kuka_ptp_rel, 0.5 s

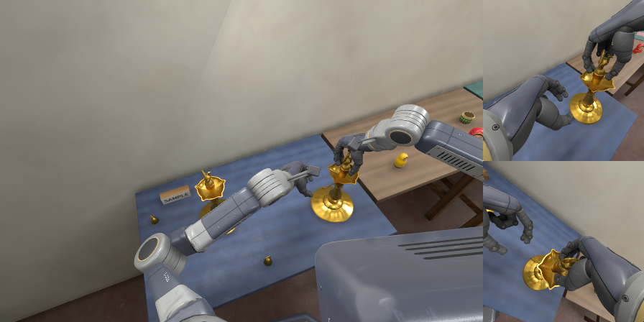R joints 64 92 -79 107 82 -74 37, 476 -226 219, -15 6 -99, 98 16 -14, 33, tips 15 22 124, 23 71 125, 6 71 125, -10 41 64, -22 40 58. L joints 20 62 -73 103 45 -66 73, 458 -107 187, -14 -53 -84, -97 24 0, 36, tips 15 -21 124, 24 -72 125, 6 -72 125, -10 -40 66, -21 -39 60. Torso joints 544. Base. Camera 67 128 842, 63 -7 -77, -21 -97 -8

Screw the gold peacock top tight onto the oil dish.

R: PTP_REL {A1 -8.09, A2 -5.85, A3 5.19, A4 -19.85, A5 22.14, A6 -12.91, A7 -68.46}
R: GRIP(33.5)
R: SET_ring({ring_x 0.0, ring_y -1.1, ring_z 0.7})
R: SET_little({little_x 0.6, little_y -0.5, little_z 1.1})
L: PTP_REL {A1 -4.59, A2 -3.60, A3 -2.88, A4 -5.01, A5 -5.79, A6 5.55, A7 2.37}
L: GRIP(36.0)
